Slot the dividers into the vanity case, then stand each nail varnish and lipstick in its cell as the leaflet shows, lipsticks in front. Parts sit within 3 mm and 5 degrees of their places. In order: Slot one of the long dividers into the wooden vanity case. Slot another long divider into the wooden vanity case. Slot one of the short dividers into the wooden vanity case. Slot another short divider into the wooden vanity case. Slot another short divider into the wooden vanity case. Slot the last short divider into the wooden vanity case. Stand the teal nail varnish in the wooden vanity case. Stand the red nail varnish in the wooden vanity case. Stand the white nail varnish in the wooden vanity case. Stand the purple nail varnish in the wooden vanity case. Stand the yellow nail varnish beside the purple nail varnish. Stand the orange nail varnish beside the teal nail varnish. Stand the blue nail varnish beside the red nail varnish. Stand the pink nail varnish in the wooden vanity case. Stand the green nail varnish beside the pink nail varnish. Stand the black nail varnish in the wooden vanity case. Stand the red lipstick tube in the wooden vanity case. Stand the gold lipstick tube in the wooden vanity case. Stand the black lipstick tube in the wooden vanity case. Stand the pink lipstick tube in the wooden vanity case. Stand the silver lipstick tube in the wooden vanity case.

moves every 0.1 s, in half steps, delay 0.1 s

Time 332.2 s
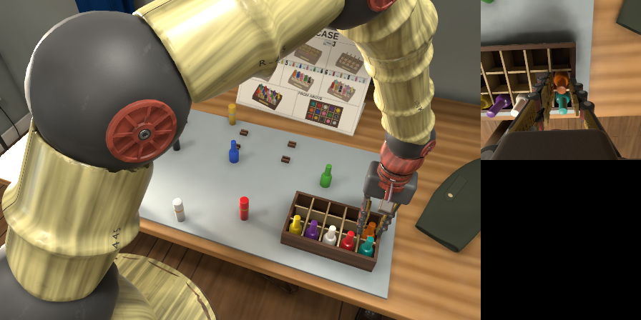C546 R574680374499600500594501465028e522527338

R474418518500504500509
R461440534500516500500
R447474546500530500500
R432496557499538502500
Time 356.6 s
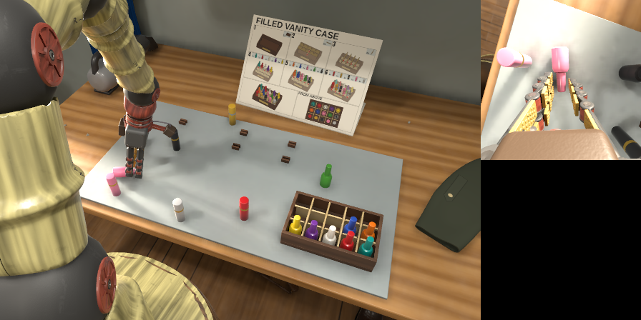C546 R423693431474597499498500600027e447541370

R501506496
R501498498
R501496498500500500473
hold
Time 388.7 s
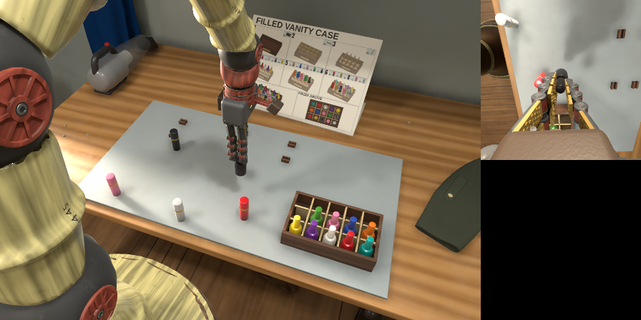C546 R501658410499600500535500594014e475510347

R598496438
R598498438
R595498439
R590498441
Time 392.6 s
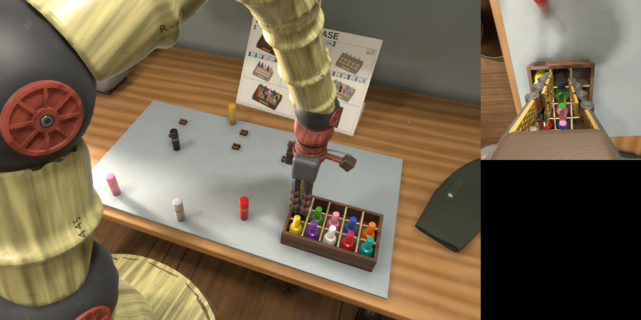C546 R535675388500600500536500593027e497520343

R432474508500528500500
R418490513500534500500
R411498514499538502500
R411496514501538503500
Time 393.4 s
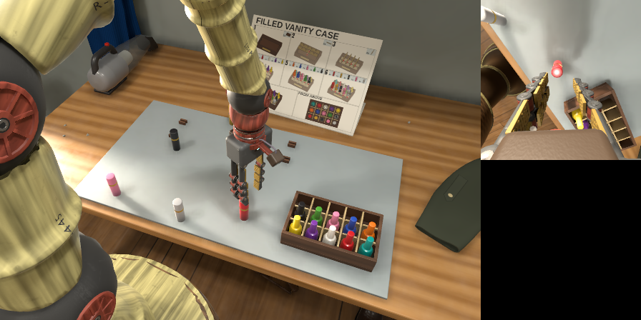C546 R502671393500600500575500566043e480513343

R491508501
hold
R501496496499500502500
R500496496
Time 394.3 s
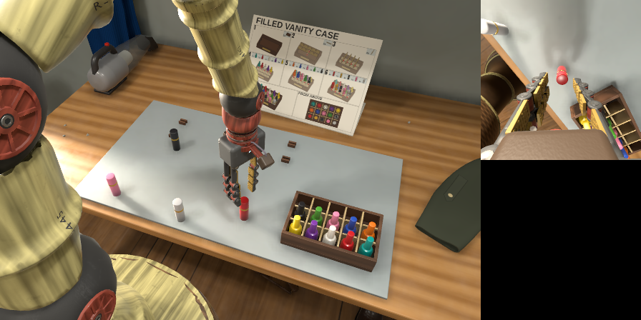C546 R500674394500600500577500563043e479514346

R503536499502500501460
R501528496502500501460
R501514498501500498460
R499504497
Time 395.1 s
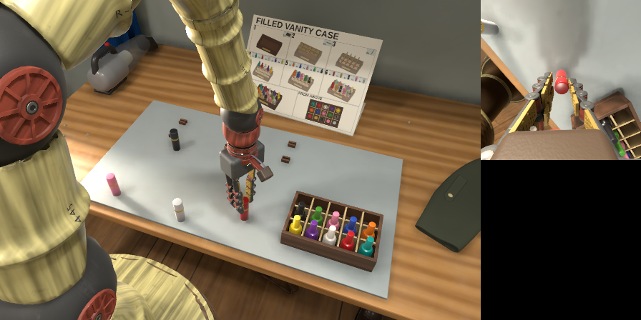C546 R500683394500600500577500563023e481520350

hold
hold
Re496512499
hold
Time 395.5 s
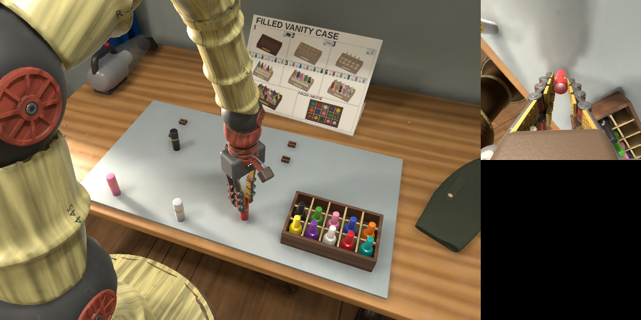C546 R500683394500600500577500563022e481520350

hold
hold
hold
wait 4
R501476496
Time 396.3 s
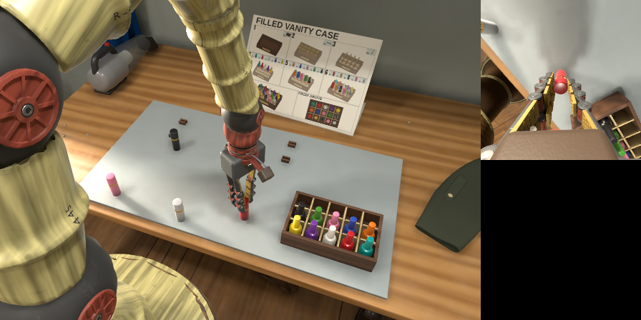C546 R500683394500600500577500563022e481520350

R506450496
R515420495
R526404493
R548406493497502501500
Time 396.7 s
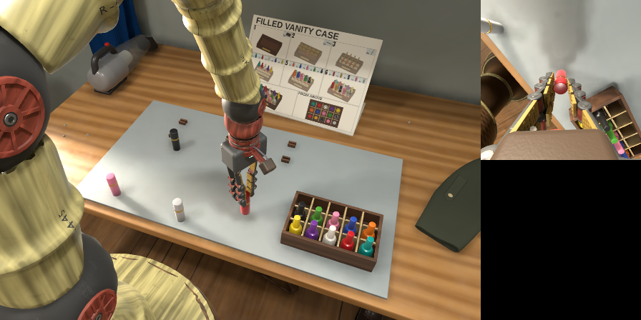C546 R502674394500600501577499563022e479514344

R564424491497508501500
R564450491497520501500
R558470490498532499500
R560482489499538497500
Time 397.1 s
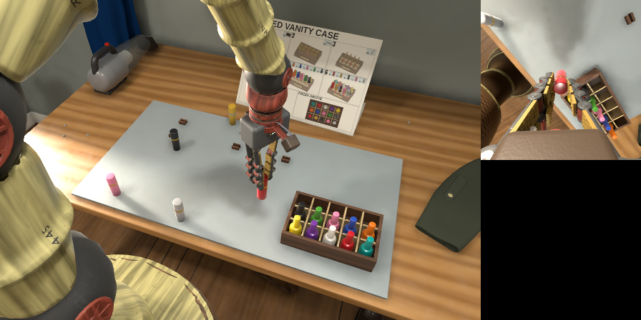C546 R513658392499600500582500558022e480506336

R569486489501540498500
R581490485500540500500
R595494484500538500500
R601496484501538498500
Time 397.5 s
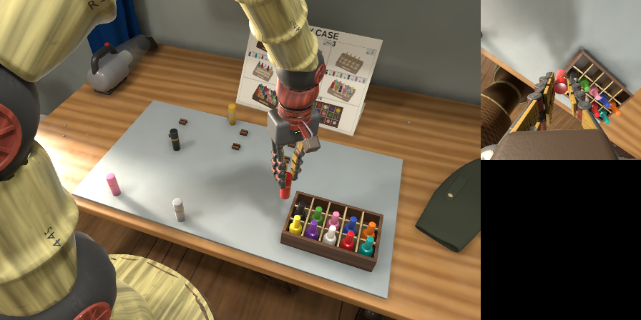C546 R527655390499600500595501532022e487507335

R601498484499540497500
R599498483499540497500
R598496485501538498500
R598496485501538498500
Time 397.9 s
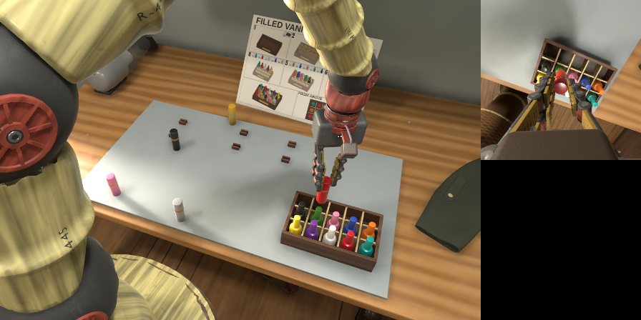C546 R549655387499600500600501503022e498511335

R596496484499538497500
R593498487499538497500
R582500487501536498500
R556508490501524498500
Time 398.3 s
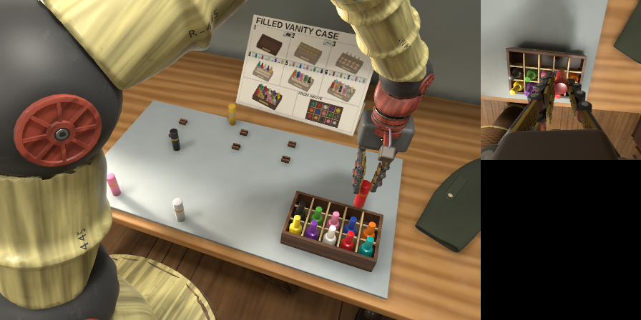C546 R570655385499600500597501475022e509516335

R528516494
R507510498
R500500500501500498500
hold
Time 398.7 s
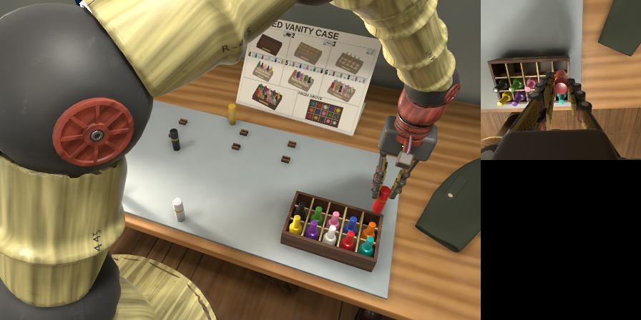C546 R579658383500600500594500465022e515520335

hold
hold
hold
R496496500
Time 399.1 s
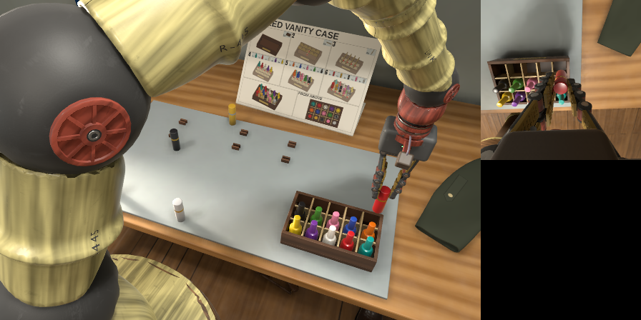C546 R579658383500600500594500465022e515521335

R493496502
hold
hold
hold
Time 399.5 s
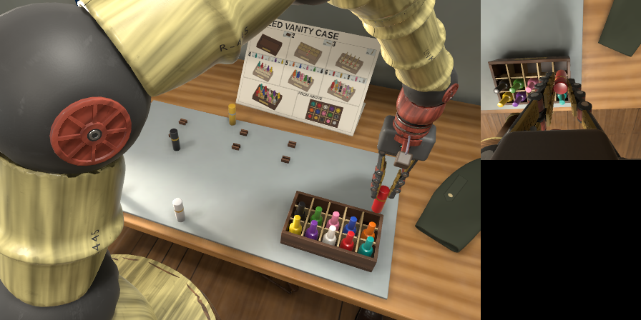C546 R578658384500600500594500465022e514520335

R497510501
R497526501
R495546502
R497558503
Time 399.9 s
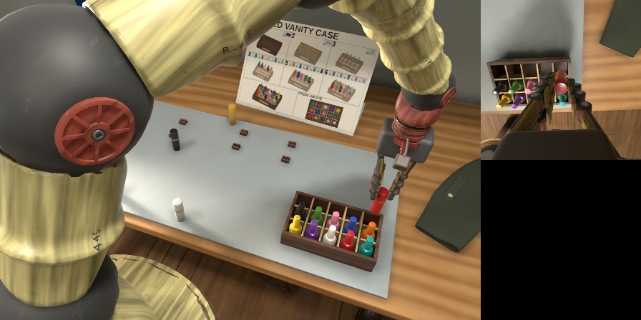C546 R578661384500600500594501465022e516522336

R496566500
R498562499
R496546499
R497530497
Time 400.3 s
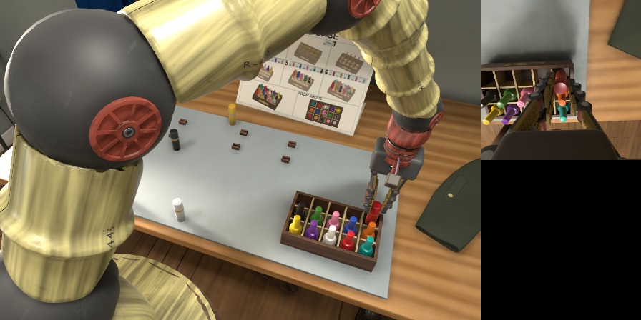C546 R578675385499600500594501465022e520531340

R498514499
R496506499500500500510
R498500499500500500508
hold
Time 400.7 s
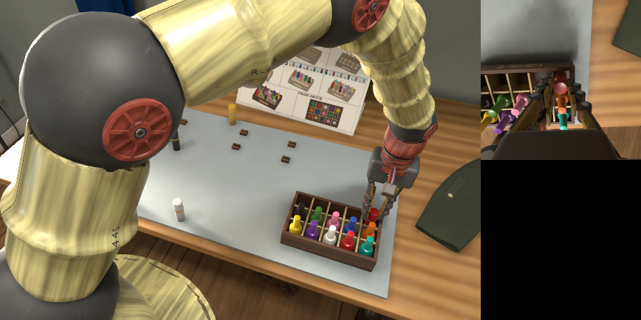C546 R578680384500600500594501465022e521533341

hold
hold
hold
hold
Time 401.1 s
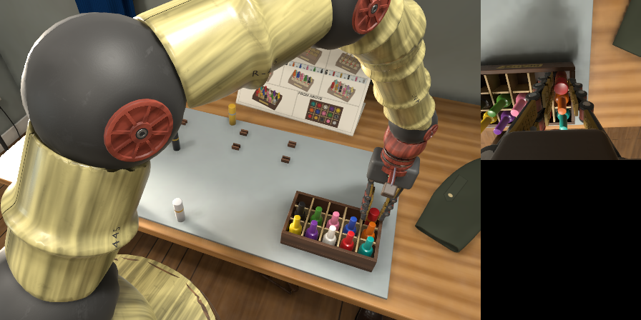C546 R578680384499600500594501465026e522534341

R496494499
hold
hold
R498474499
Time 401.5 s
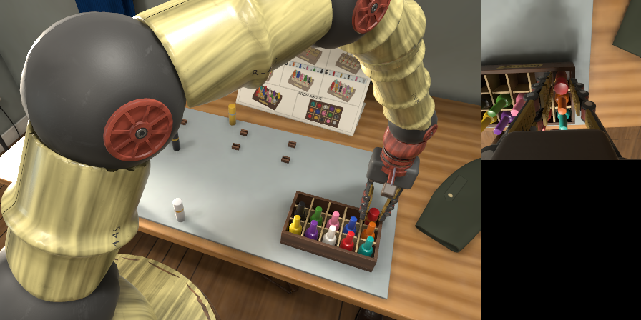C546 R578680384499600500594501465030e521534341

R495450502
R486422514
R469414529500500500513
R451430554
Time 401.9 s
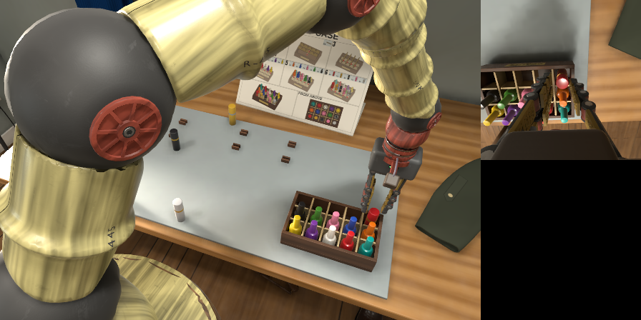C546 R577672385500600500594501465030e518528339

R432462574
R426486585
R426494589
R425498586
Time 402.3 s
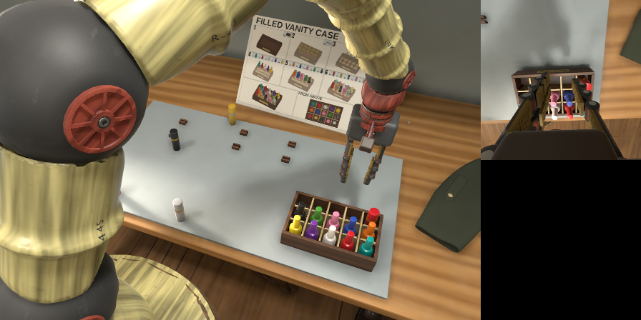C546 R565662400500600500594500465042e509523345

R424498584
R424496584
R424496584
R426498585
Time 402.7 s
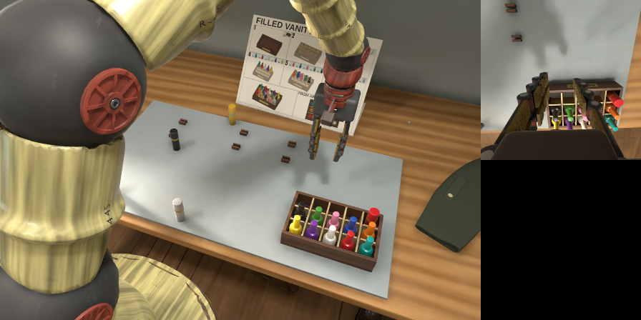C546 R551662416500600500594500465043e501524354

R425496586
R426496585
R426496585
R426498583
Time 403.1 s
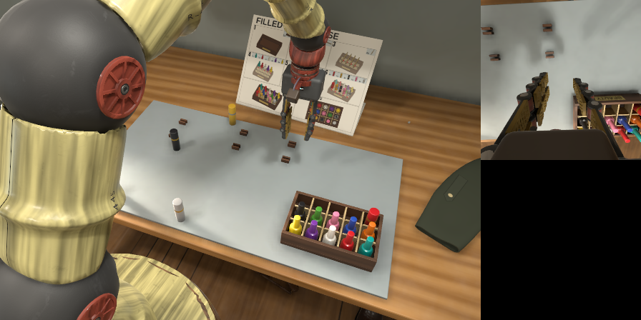C546 R535662435500600499594500465043e494528364

R426498583
R428496584
R428496584
R428496584
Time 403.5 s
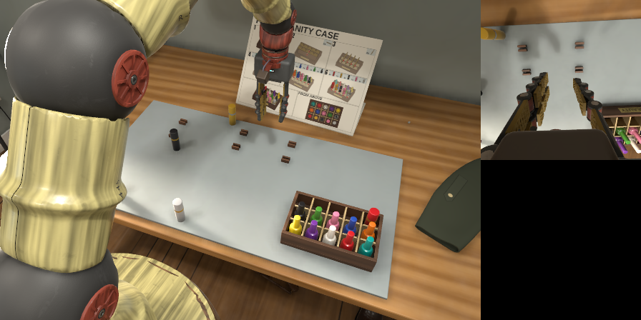C546 R518662456500600499594499465043e486534374

R428496584
R428496584
R429500582
R435520573
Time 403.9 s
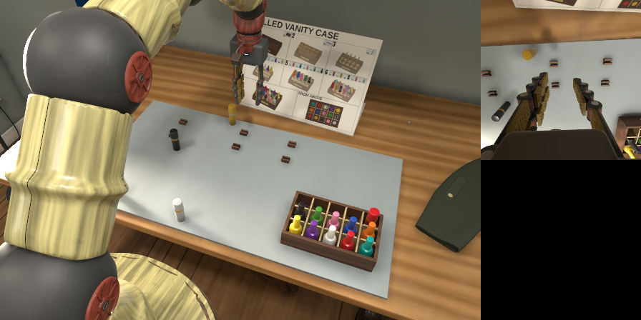C546 R502662475500600499594499465043e478543384

R445540562
R466550536
R489542513
R501522498
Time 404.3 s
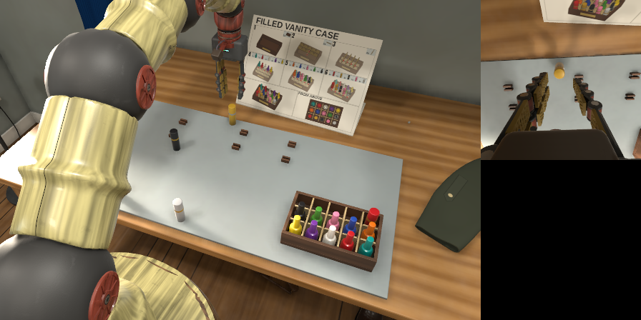C546 R490670489500600499594499465043e473558393

hold
hold
hold
hold
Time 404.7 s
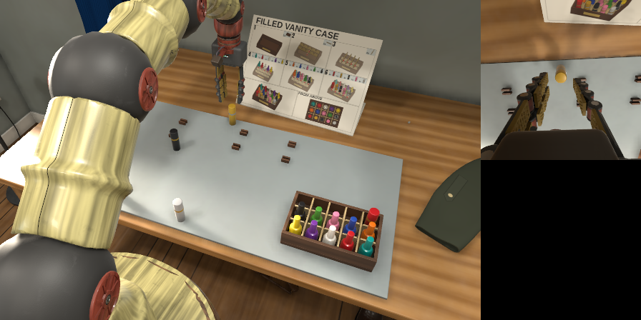C546 R490673489500600500594500465043e473560393

hold
R504496495
hold
hold
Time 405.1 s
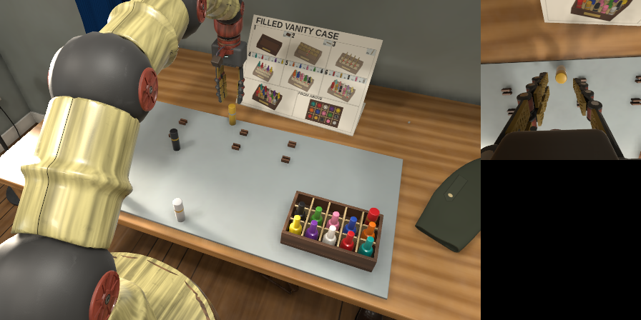C546 R490673489500600500594500465043e473560393

hold
hold
R501512498
R500526500
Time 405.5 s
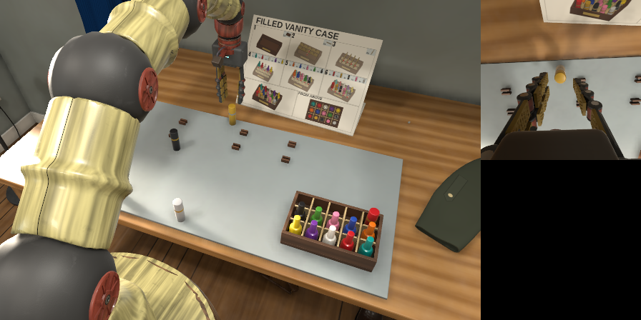C546 R490673489500600500594500465043e473560393

R500538500
R500534500500500500460
R501526496500500500460
R502512494502500501460
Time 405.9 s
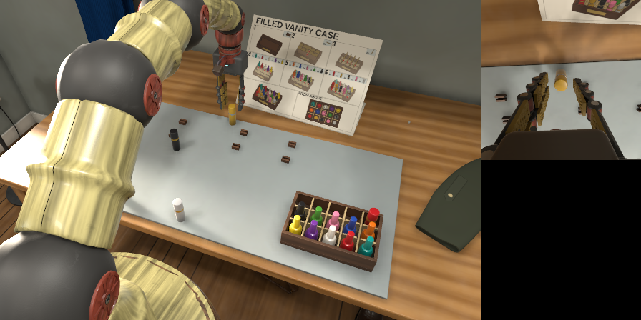C546 R490681490500600499594500465043e473566395

R500502494
hold
R501496498500500500460
hold
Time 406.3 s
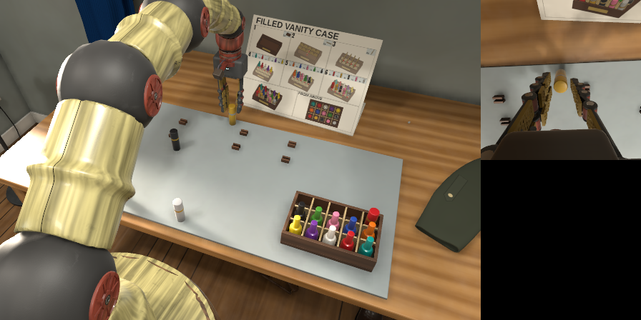C546 R490683489500600500594500465030e474567395

hold
hold
hold
hold
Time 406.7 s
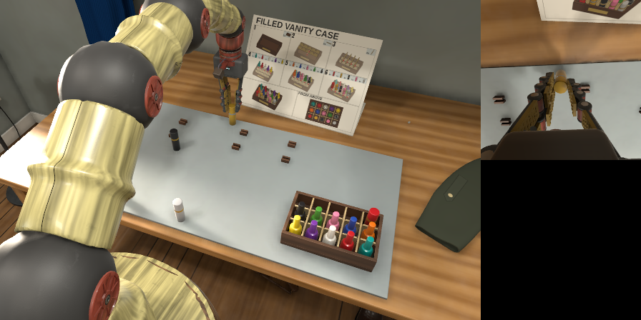C546 R491683490500600500594500465022e474568395

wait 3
R500496494
hold
hold
R500496496
